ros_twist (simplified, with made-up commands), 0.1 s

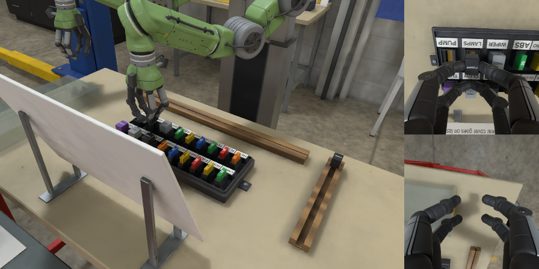R 414 -451 116, 0 0 -100, -99 -17 0, 32, tips 18 -24 146, 18 24 146, -18 24 146, -18 -24 146. L 537 -24 85, 0 0 -100, 0 100 0, 14, tips 18 15 145, 18 -15 146, -18 -5 145, -18 3 145. Base. Camera 1042 455 530, -69 -42 -59, -54 84 4

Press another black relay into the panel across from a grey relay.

right_twist: {linear: {x: 0.000, y: 0.000, z: 0.000}, angular: {x: 0.00, y: 0.00, z: 0.00}}
right_gripper: {position: 0.033}
right_thumb: {thumb_x: 0.000, thumb_y: 0.000, thumb_z: 0.000}
right_index: {index_x: 0.000, index_y: 0.000, index_z: 0.000}
right_middle: {middle_x: 0.000, middle_y: 0.000, middle_z: 0.000}
right_ring: {ring_x: 0.000, ring_y: 0.000, ring_z: 0.000}
left_twist: {linear: {x: 0.001, y: -0.001, z: -0.034}, angular: {x: -0.03, y: 0.01, z: 0.00}}
left_gripper: {position: 0.000}
left_thumb: {thumb_x: 0.000, thumb_y: 0.000, thumb_z: 0.000}
left_index: {index_x: 0.000, index_y: 0.000, index_z: 0.000}
left_middle: {middle_x: 0.000, middle_y: 0.000, middle_z: 0.000}
left_ring: {ring_x: 0.000, ring_y: 0.000, ring_z: 0.000}
cmd_vel: {linear: {x: 0.000, y: 0.000}, angular: {z: 0.00}}
